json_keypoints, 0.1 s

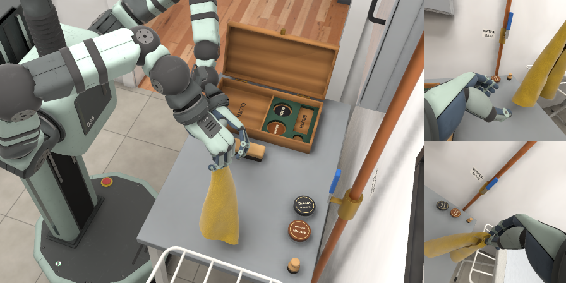R 498 -134 326, 0 -1 -100, 95 -30 1, 0, tips 14 35 106, 18 49 105, 4 45 107, -11 40 103. L 472 21 141, 7 -83 -55, -100 -8 1, 48, tips 12 -9 105, 18 -70 105, 3 -70 105, -11 -71 103. Base. Camera 659 -640 1049, -20 59 -78, 94 33 1
{"right": {"points": [498.0, -133.4, 445.8, 489.0, -131.2, 325.8, 508.0, -137.2, 325.9], "thumb": [14.0, 34.9, 105.7], "index": [18.0, 48.8, 104.9], "middle": [3.5, 44.7, 106.9], "ring": [-10.9, 40.4, 102.6]}, "left": {"points": [464.0, 120.6, 207.3, 437.9, 17.7, 141.7, 506.0, 23.4, 141.2], "thumb": [12.1, -9.1, 104.6], "index": [17.7, -70.0, 105.2], "middle": [3.1, -70.1, 105.1], "ring": [-10.7, -70.6, 102.5]}, "base": [0.0, 0.0, 0.000]}

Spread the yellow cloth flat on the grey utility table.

{"right": {"points": [498.1, -134.1, 445.7, 489.1, -131.8, 325.6, 508.2, -137.8, 325.7], "thumb": [14.1, 49.1, 100.8], "index": [17.6, 43.6, 103.1], "middle": [3.9, 38.8, 104.0]}, "left": {"points": [444.9, 99.0, 211.9, 432.0, -7.4, 145.9, 505.7, 11.2, 145.3], "thumb": [12.2, -5.4, 104.6], "index": [17.6, -72.9, 105.1], "middle": [3.1, -73.0, 105.1], "ring": [-10.7, -73.4, 102.4]}}
